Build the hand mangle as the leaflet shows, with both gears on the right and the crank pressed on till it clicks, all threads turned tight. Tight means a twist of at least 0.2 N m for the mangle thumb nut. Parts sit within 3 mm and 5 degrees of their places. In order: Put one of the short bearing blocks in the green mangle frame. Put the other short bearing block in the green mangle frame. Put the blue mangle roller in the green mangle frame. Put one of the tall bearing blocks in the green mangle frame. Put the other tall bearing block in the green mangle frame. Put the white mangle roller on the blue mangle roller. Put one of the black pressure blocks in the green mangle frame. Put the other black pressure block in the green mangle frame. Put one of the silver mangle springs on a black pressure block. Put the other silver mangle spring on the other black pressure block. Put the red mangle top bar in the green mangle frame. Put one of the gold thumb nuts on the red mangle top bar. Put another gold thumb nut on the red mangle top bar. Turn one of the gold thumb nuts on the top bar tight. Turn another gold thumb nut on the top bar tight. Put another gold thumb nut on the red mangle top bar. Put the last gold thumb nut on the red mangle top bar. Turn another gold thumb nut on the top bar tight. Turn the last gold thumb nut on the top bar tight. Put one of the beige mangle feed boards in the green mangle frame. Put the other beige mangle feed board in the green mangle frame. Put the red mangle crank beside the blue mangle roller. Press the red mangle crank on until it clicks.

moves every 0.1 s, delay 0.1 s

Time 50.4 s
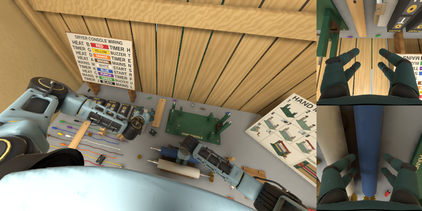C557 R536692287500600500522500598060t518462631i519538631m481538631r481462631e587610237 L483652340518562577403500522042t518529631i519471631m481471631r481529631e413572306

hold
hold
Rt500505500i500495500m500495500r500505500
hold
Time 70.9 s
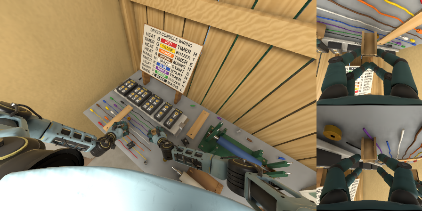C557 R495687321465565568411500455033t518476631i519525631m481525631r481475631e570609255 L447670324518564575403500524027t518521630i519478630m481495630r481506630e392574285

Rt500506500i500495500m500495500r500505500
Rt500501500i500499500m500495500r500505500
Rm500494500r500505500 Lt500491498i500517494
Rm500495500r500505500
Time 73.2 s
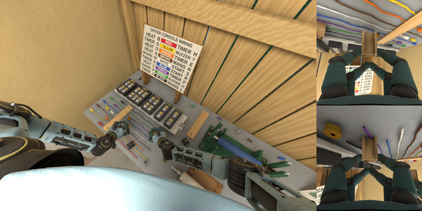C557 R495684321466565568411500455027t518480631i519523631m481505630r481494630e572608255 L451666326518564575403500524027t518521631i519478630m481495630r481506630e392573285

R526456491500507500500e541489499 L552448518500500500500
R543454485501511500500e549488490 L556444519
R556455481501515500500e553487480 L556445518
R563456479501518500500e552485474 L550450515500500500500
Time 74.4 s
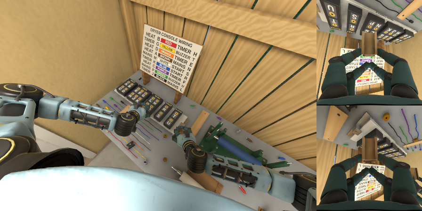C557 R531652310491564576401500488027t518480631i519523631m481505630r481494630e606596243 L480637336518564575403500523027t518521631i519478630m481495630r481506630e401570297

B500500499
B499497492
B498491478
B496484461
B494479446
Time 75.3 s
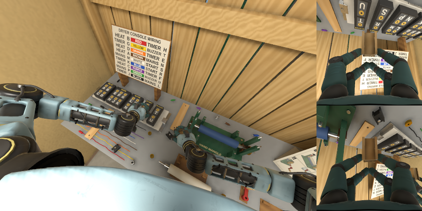C557 R531652310491564576401500488027t518480631i519523631m481505630r481494630e607596239 L480637336518564575403500523027t518521631i519478630m481495630r481506630e404570299

L500500498 B492475435
B494479446
B496484459
B498490474
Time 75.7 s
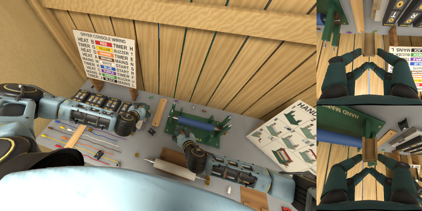C557 R531652310490564576401500488027t518480631i519523631m481505630r481494630e605596241 L479636337518564575403500523027t518521631i519478630m481495630r481506630e401570299

hold
hold
hold
hold
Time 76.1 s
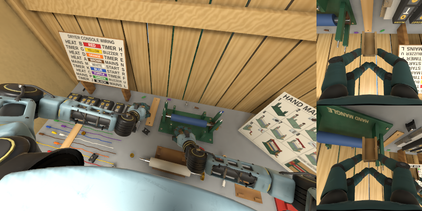C557 R531652310491564576401500488027t518480631i519523631m481505630r481494630e605596243 L480637336518564575403500523027t518521631i519478630m481495630r481506630e401570297

hold
R514490503500502500500 L517492504
R528479508500505500500 L533483511
R542467513500508500500 L551474517
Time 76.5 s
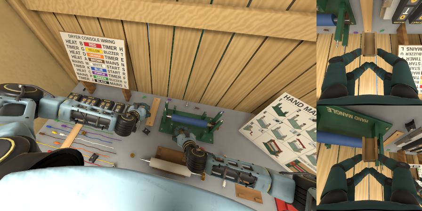C557 R534650311492564576401500489027t518480631i519523631m481505630r481494630e608594242 L482635338518564575403500523027t518521631i519478630m481495630r481506630e404570300

R551463515500509500500 L560470520
R556461516500510500500 L566469522e557498531
R558462517500510500500 L564476521
R560467518501511500500 L548499515500500500500
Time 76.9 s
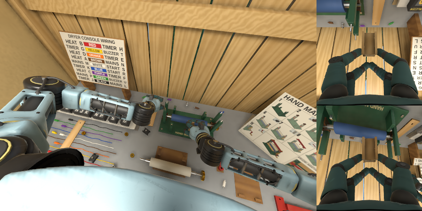C557 R551637316500565576400500500027t518480631i519523631m481505630r481494630e617583238 L502625345517564575403500523027t518521631i519478630m481495630r481506630e422570311

R563474519501511500500 L528525508
R565483520501511500500 L511541503
R565490520500510499500 L502543499
R559496518500509499500 L499530498
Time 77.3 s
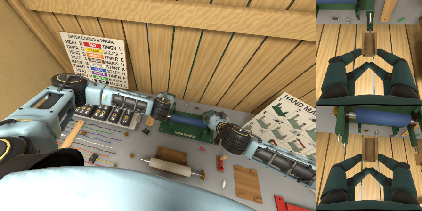C557 R573629324509564576401499512027t518480631i519523631m481505630r481494630e624573233 L513632349517565574403500523027t518521631i519478630m481495630r481506630e431576311

R551500515500508500500 L498516498
R538507510500506500500
R526516507500504500500
R514525503e498505504
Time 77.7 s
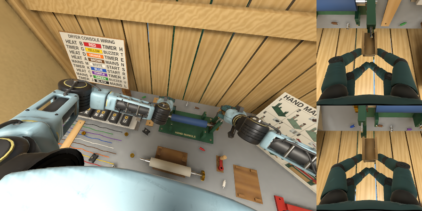C557 R590629329516565575402499521027t518480631i519523631m481505630r481494630e625570230 L513638349517564575403500523027t518521631i519478630m481495630r481506630e431578310

R506529501
R501523499
hold
hold
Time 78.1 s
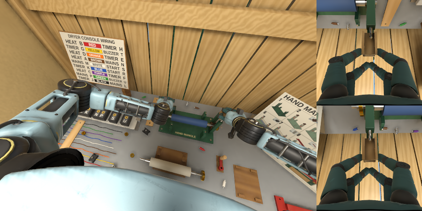C557 R593638330517564575402500522027t518480631i519523631m481505630r481494630e624572232 L513638349518564574403500523027t518521631i519478630m481495630r481506630e431578310

hold
hold
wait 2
R499500499 L498500499
R498500499
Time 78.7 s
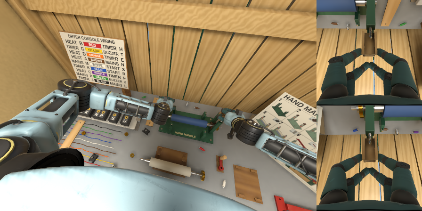C557 R593638330517565575402500522027t518480631i519523631m481505630r481494630e624572232 L512638349518564574403500523027t518521631i519478630m481495630r481506630e431578310

hold
R498500499
hold
hold
hold
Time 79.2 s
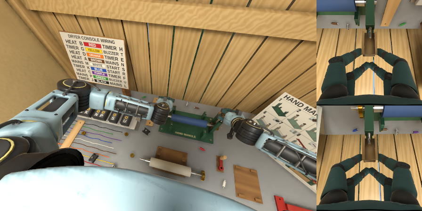C557 R592638330517565575402500522027t518480631i519523631m481505630r481494630e624572232 L512638349518564574403500523027t518521631i519478630m481495630r481506630e430578310

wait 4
R500501499
R500503499501499500500
R500505500501498500500
R500506500
R500506500
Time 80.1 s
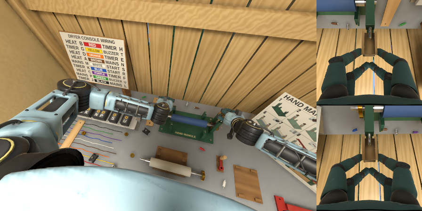C557 R593639330516564575402499521027t518480631i519523631m481505630r481494630e624572232 L512638349518564574403500523027t518521631i519478630m481495630r481506630e430578310

R499506499500499500500
R499506499
R499507498
hold
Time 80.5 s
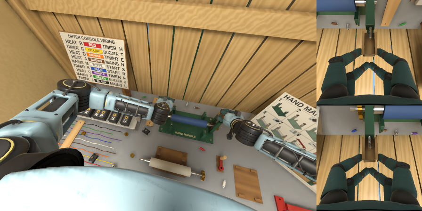C557 R593641331515564575402499520027t518480631i519523631m481505630r481494630e624573232 L512638349518564574403500523027t518521631i519478630m481495630r481506630e430578310

R499504499
Lt500489497i500516495
hold
hold
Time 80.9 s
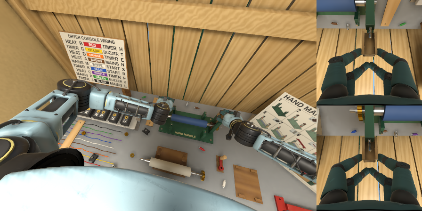C557 R593642331515564575402499520027t518480631i519523631m481505630r481494630e623574232 L512638349518564574403500523027t518521631i519478630m481495630r481506630e430578310

R500509499503500499500
R500519499505500499500
R500530498505500499500
R499535498i500482494
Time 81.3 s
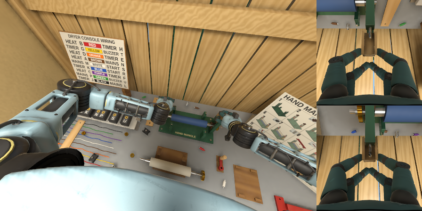C557 R593647331515561578402499520027t518480631i519523631m481505630r481494630e622577232 L512638349518564574403500523027t518521631i519478630m481495630r481506630e430578310

R500538498
R500539499
R500536499
R499532499
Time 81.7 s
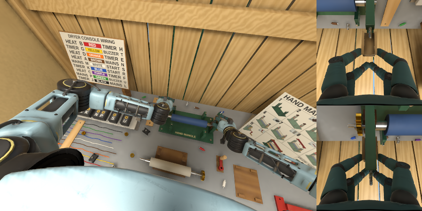C557 R593660330515560579402499520027t518480631i519523631m481505630r481494630e618584234 L512638349518564574403500523027t518521631i519478630m481495630r481506630e431578311

R500526500
R499518499
R500509499
hold
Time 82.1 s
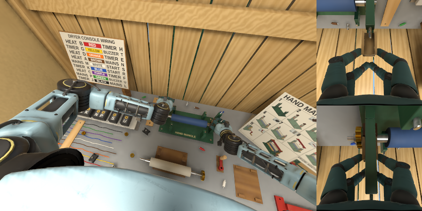C557 R593667330515560579402499520027t518480631i519523631m481505630r481494630e615588235 L512638349518564574403500523027t518521631i519478630m481495630r481506630e430578311

R500502499
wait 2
L499501500500499500500
L499503500501498500500
L498505500502498500500
L499506500
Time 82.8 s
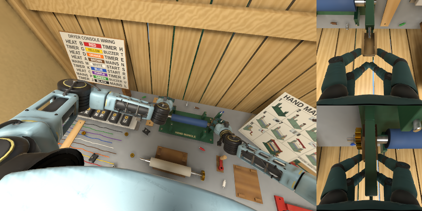C557 R593667331515560579402499520026t518480631i519523631m481505630r481494630e615588235 L512638349517564575402500522027t518521631i519478630m481495630r481506630e431578310

L499506500501499499500
L499506500
L499507499
L500507499
